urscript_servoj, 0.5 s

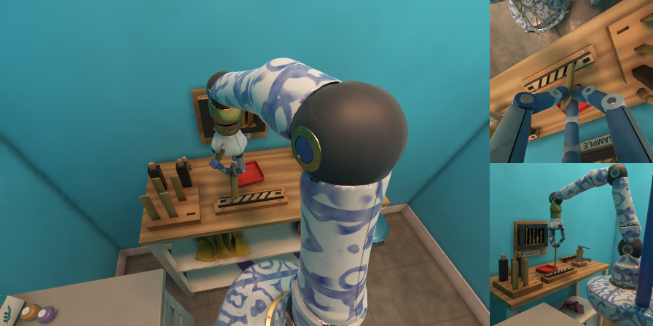R joints -6 11 9 106 -3 66 -15, 445 96 206, -3 -2 -100, 85 52 -4, 4, tips 0 -13 147, 8 5 145, -7 5 146. Torso joints 525. Base. Camera 18 137 708, 66 -12 -74, -18 -98 0
servoj([-0.1128, 0.1941, 0.1565, 1.8414, -0.0442, 1.1454, -0.2633])
rq_move(248)
set_thumb([0.000, -0.013, 0.147])
set_index([0.008, 0.005, 0.145])
set_middle([-0.007, 0.005, 0.146])
set_torso([0.525])
set_base([0.000, 0.000, 0.0000])

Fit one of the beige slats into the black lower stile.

servoj([0.0540, 0.1864, 0.0918, 1.8705, -0.0632, 1.1344, -0.7182])
rq_move(255)
set_thumb([0.000, -0.005, 0.143])
set_index([0.007, -0.001, 0.143])
set_middle([-0.005, -0.001, 0.143])
set_base([0.000, 0.000, -0.0003])
